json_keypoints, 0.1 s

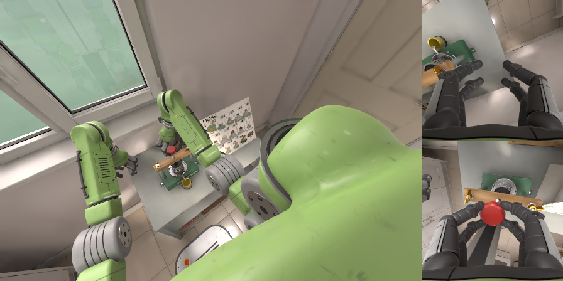R 507 -131 265, -1 24 -97, 10 -96 -24, 25, tips 19 -21 145, 18 21 145, -18 21 145, -18 -21 145. L 548 75 235, 0 1 -100, 46 89 0, 35, tips 19 25 146, 18 -26 146, -18 -25 146, -18 26 146. Base. Camera 92 -45 854, 47 -36 -81, -61 -79 0
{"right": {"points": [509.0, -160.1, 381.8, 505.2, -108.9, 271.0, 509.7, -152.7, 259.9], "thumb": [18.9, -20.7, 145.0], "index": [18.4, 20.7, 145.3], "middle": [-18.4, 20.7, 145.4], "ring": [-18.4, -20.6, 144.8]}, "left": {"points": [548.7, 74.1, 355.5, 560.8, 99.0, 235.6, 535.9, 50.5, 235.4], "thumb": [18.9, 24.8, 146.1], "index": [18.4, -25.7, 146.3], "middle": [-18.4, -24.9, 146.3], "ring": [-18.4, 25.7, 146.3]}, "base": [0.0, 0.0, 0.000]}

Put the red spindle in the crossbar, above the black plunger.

{"right": {"points": [512.1, -160.6, 380.2, 508.7, -116.8, 267.5, 511.7, -146.4, 260.1], "thumb": [17.9, 2.8, 134.4], "index": [19.4, -14.2, 127.3], "middle": [-17.4, -14.2, 127.3], "ring": [-17.4, 12.4, 128.8]}, "left": {"points": [549.1, 73.6, 355.3, 561.3, 98.9, 235.4, 536.2, 49.9, 235.2], "thumb": [19.0, 24.9, 146.0], "index": [18.4, -26.2, 146.2], "middle": [-18.4, -25.0, 146.2], "ring": [-18.4, 26.3, 146.2]}}
